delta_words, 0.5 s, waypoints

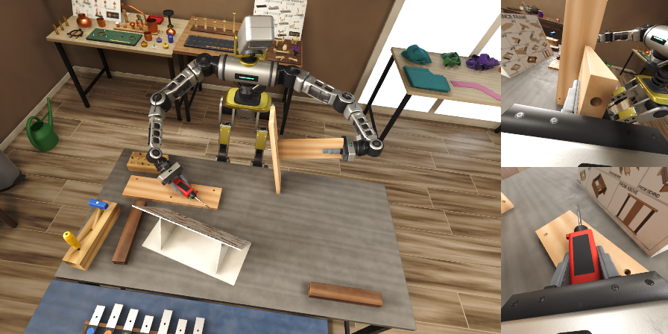R -227 1120 746, 69 51 -52, -60 0 -80, 42. L 399 893 840, -97 21 11, 11 0 99, 18. Base. Camera 1921, 6 78 62, 100 -8 0

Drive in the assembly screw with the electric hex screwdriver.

R right 52 up 56 away 36 tipnear 1 ccw 8 tipright 4 close 40 L left 4 down 4 cw 1 tipright 1 close 18 B500500500
